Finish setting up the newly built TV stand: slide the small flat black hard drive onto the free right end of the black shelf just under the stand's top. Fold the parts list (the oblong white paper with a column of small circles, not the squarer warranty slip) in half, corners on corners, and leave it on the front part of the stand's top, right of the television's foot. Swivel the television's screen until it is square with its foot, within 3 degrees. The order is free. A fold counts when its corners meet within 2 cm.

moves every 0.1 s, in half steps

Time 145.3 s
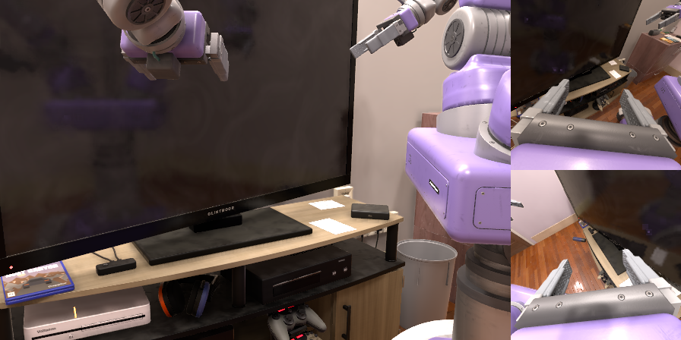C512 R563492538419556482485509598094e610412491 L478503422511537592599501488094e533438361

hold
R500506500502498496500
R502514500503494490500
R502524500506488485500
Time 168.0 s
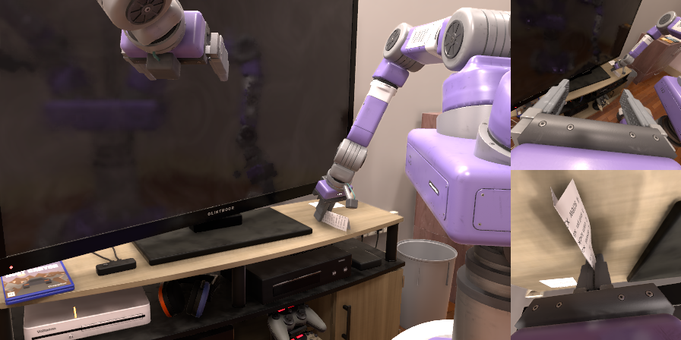C512 R547608577473587542416500445006e595490550 L478503422511537592599501488094e533438361

R500500500500500500540
R500500500500500500534
hold
hold
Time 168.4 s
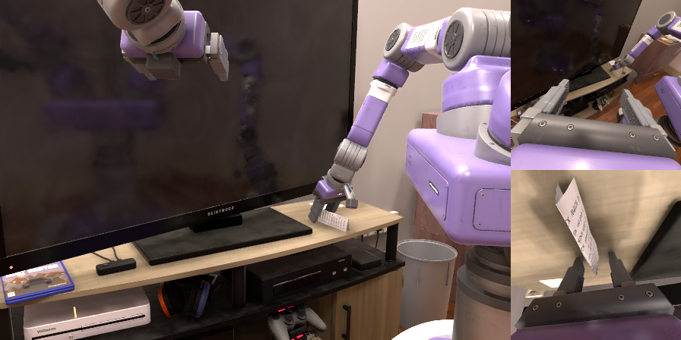C512 R547608577473587542416500445049e595490550 L478503422511537592599501488094e533438361

R503500494
R512500479e520502502
R522500466500500500496
R524500465
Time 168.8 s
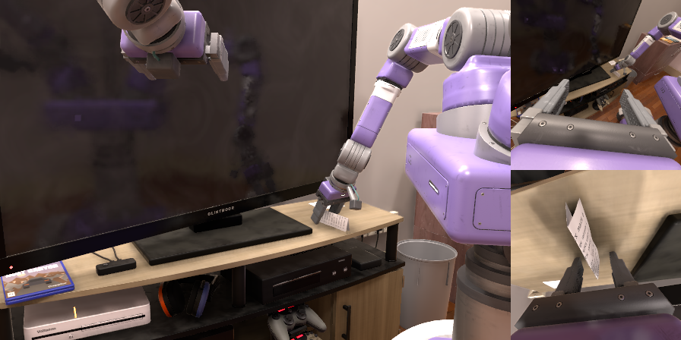C512 R550608573473587542416500446050e598490550 L478503422511537592599501488094e533438361

R517500472
R510500487
hold
hold
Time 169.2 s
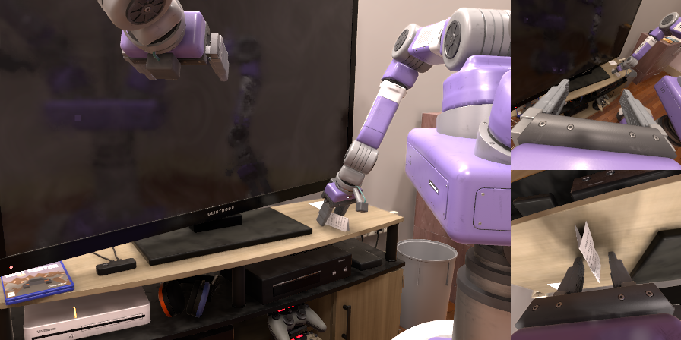C512 R552608569473587542416500445046e601490550 L478503422511537592599501488094e533438361

R500500500500500500460
R500500500500500500460
R500500500500500500468
hold
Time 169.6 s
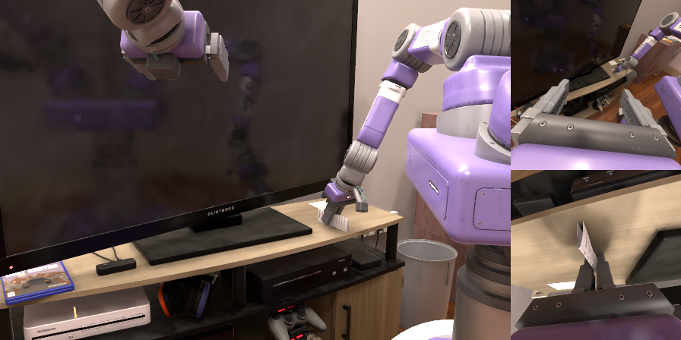C512 R552608569473587542416500445006e601490550 L478503422511537592599501488094e533438361

hold
hold
R498500502
R495500507
R495500509500500500539
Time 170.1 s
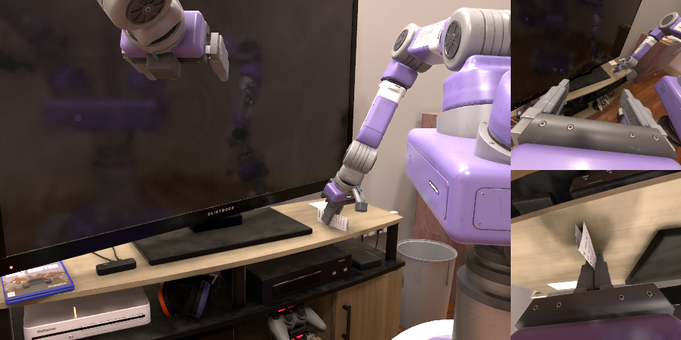C512 R552608570473587542416500445006e600490550 L478503422511537592599501488094e533438361

R497500508
hold
R500500500
hold
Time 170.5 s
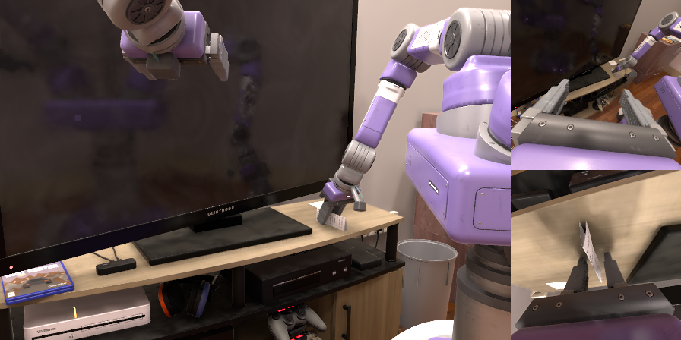C512 R551608571473587542416500445039e600490550 L478503422511537592599501488094e533438361

hold
R502496500
R508484503
R515474508
